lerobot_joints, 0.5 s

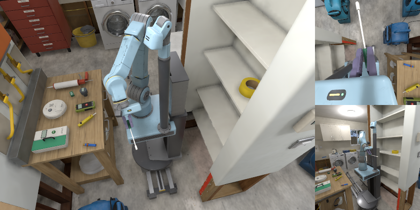R joints -46 -18 13 132 33 47 102, 142 328 370, -9 64 -77, 99 12 -2, 11. Torso joints 568. Camera 87 787 1074, -11 -61 -79, -98 22 -3
{"j1.pos": -46.0, "j2.pos": -17.6, "j3.pos": 13.5, "j4.pos": 131.8, "j5.pos": 32.7, "j6.pos": 47.2, "j7.pos": 102.3, "grip.pos": 15, "t1.pos": 567.6}

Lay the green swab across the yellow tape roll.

{"j1.pos": -46.0, "j2.pos": -17.5, "j3.pos": 13.4, "j4.pos": 131.8, "j5.pos": 32.7, "j6.pos": 47.2, "j7.pos": 102.3, "grip.pos": 11, "t1.pos": 567.6}
